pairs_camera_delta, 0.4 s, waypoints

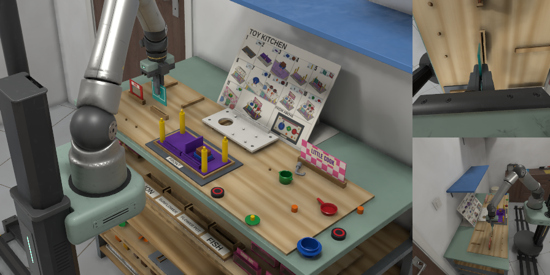R -161 -162 2028, 1 83 55, 76 -36 53, 3. Base. Camera 1094, 0 -84 -55

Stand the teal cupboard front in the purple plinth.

position x=+31 y=+20 z=-135 rotation rx=-0.2 ry=+0.0 rz=+0.1 grip=-3 | base forward=+0 left=+0 turn_left=+0.0
